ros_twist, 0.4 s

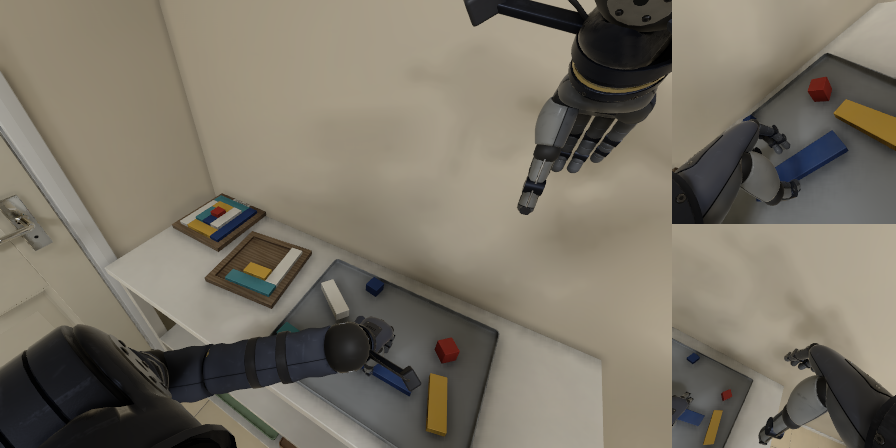R 506 55 1302, 0 0 -100, 100 0 0, 96, tips 15 -12 123, 21 106 124, 4 106 125, -13 107 122, -28 104 102. L 439 188 847, 2 0 -100, -100 -10 -2, 47, tips 15 -16 125, 24 -77 126, 6 -78 126, -10 -40 66, -22 -39 60. Base. Camera 118 51 1491, 62 47 -63, 60 -80 0

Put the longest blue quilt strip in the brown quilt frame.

right_twist: {linear: {x: 0.000, y: 0.000, z: 0.000}, angular: {x: 0.00, y: 0.00, z: 0.00}}
right_gripper: {position: 0.096}
right_thumb: {thumb_x: 0.000, thumb_y: 0.000, thumb_z: 0.000}
right_index: {index_x: 0.000, index_y: 0.000, index_z: 0.000}
right_middle: {middle_x: 0.000, middle_y: 0.000, middle_z: 0.000}
right_ring: {ring_x: 0.000, ring_y: 0.000, ring_z: 0.000}
right_little: {little_x: 0.000, little_y: 0.000, little_z: 0.000}
left_twist: {linear: {x: 0.000, y: 0.002, z: -0.048}, angular: {x: 0.00, y: 0.00, z: -0.01}}
left_gripper: {position: 0.034}
left_thumb: {thumb_x: 0.000, thumb_y: -0.022, thumb_z: 0.000}
left_index: {index_x: 0.000, index_y: 0.022, index_z: 0.000}
left_middle: {middle_x: 0.000, middle_y: 0.023, middle_z: 0.000}
left_ring: {ring_x: 0.000, ring_y: 0.000, ring_z: 0.000}
left_little: {little_x: 0.000, little_y: 0.000, little_z: 0.000}
cmd_vel: {linear: {x: 0.000, y: 0.000}, angular: {z: 0.000}}
